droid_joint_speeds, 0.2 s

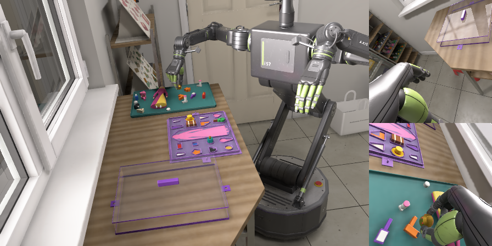R joints 99 123 -96 128 91 -57 -6, 278 -459 80, 0 0 -100, 98 17 0, 11, tips 15 28 124, 16 64 125, 6 44 66, -9 40 58, -21 40 53. L joints 101 68 -72 116 79 -89 47, 453 288 242, 0 0 -100, -100 0 0, 96, tips 15 12 123, 21 -106 124, 4 -106 125, -13 -107 122, -28 -104 102. Torso joints 303. Base. Camera 1428 668 762, -62 -61 -49, -65 75 -11

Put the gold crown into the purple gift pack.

[0.03, -0.74, -0.16, 0.32, -0.71, 0.06, 1.22, 1.00, 0.000, 0.000, 0.000, 0.000, 0.000, 0.000, 0.000, 0.000, -0.007, 0.000, 0.000, 0.000, 0.000, 0.000, 0.000, -0.02, 0.01, -0.01, 0.01, -0.01, 0.02, 0.01, 0.00, 0.000, 0.000, 0.000, 0.000, 0.000, 0.000, 0.000, 0.000, 0.000, 0.000, 0.000, 0.000, 0.000, 0.000, 0.000, 0.007, 0.000, 0.000, 0.00]
